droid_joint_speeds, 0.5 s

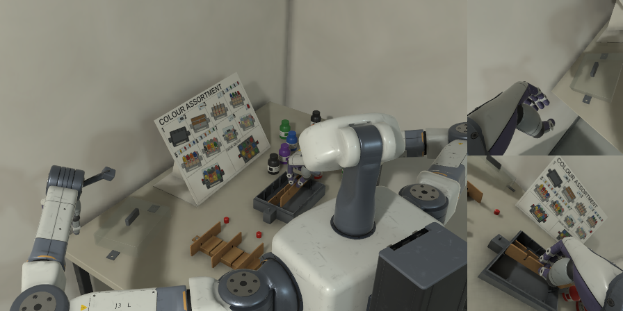R joints 88 73 -100 116 54 -42 38, 553 -291 862, 16 -1 -99, 92 35 15, 0, tips 15 40 123, 24 51 125, 6 51 125, -9 40 60, -20 38 55. L joints 89 65 -78 96 72 -69 32, 615 370 972, 0 0 -100, -100 0 0, 30, tips 15 -24 124, 21 -69 126, 4 -69 125, -12 -70 122, -28 -72 109. Torso joints 604. Base. Camera -460 574 1833, 71 -45 -55, -54 -84 -2

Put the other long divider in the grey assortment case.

[-0.05, 0.01, -0.01, -0.04, 0.06, 0.12, -0.01, 1.00, 0.000, 0.000, 0.000, 0.000, 0.000, 0.000, 0.000, 0.000, 0.000, 0.000, 0.000, 0.000, 0.000, 0.000, 0.000, 0.00, 0.00, 0.00, 0.00, 0.00, 0.00, 0.00, 0.68, 0.000, 0.000, 0.000, 0.000, 0.000, 0.000, 0.000, 0.000, 0.000, 0.000, 0.000, 0.000, 0.000, 0.000, 0.000, 0.000, 0.000, 0.000, 0.000]
